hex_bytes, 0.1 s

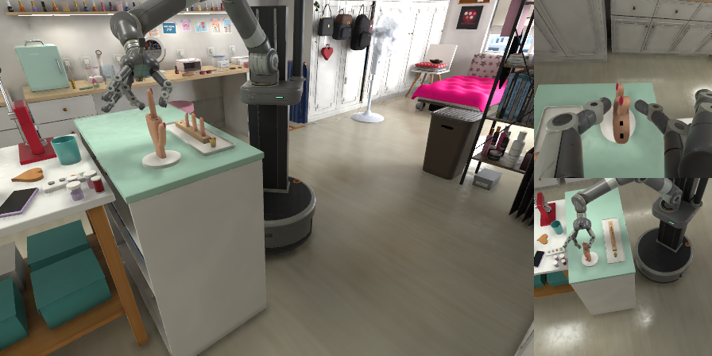R -352 218 889, 34 70 -63, -85 -6 -52, 40, tips 0 -32 176, 30 118 162, 0 31 178, -30 122 159. Camera 1238, -1 48 88, 100 2 0

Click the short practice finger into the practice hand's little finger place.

888804770800800800BC28008008008008008008008008008008067F0
